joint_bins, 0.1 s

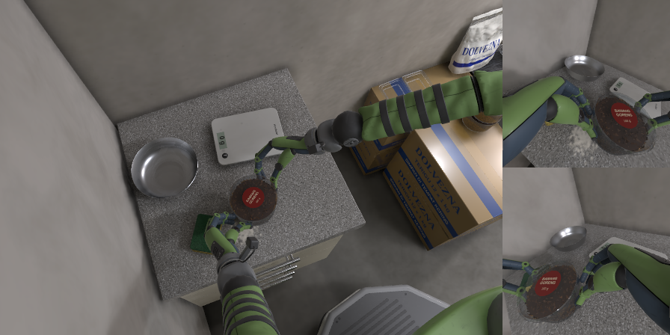R joints 10 56 37 95 -55 11 55, 671 110 73, -22 64 -74, 97 25 -7, 30, tips 15 18 147, 23 63 144, 6 63 144. L joints -4 23 -17 129 -25 -24 57, 619 234 72, 30 -60 -74, -85 -52 7, 30, tips 15 -19 147, 23 -63 144, 6 -63 144. Torso joints 394. Camera 366 323 1000, 36 -19 -91, -55 -83 -4

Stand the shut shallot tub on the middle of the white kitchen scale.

129 128 129 128 129 129 127 67 128 128 128 128 128 128 128 128 128 128 129 128 126 128 129 128 66 128 128 128 129 128 128 128 128 128 128
